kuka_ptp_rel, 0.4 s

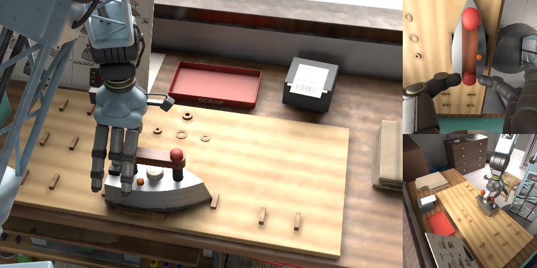R joints 61 29 40 126 -32 36 -161, 510 -230 148, -2 0 -100, -96 29 2, 32, tips 0 -29 158, 30 115 164, 0 26 160, -30 116 164. Torso joints 520. Base. Camera -401 -324 1088, 71 -5 -71, -8 -100 -2

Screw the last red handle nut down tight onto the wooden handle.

PTP_REL {A1 2.36, A2 -0.75, A3 2.96, A4 -0.49, A5 0.95, A6 2.41, A7 -0.66}
GRIP(32.0)
SET_index({index_x 0.0, index_y 2.4, index_z -1.9})
SET_ring({ring_x 0.0, ring_y 2.8, ring_z -2.3})
